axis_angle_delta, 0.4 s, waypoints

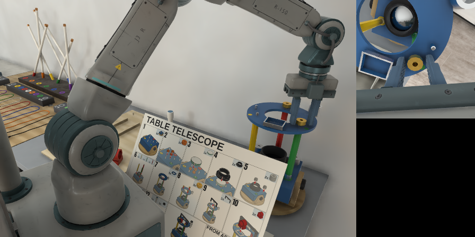R 579 -187 291, 0 0 -100, 73 -68 0, 34. Base. Camera -87 -481 619, 56 69 -45, 78 -63 1

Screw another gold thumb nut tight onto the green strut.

position: 0.0 0.0 0.0; rotation: 0.00 0.00 1.00 56.5
base: 0.0 0.0 0.0
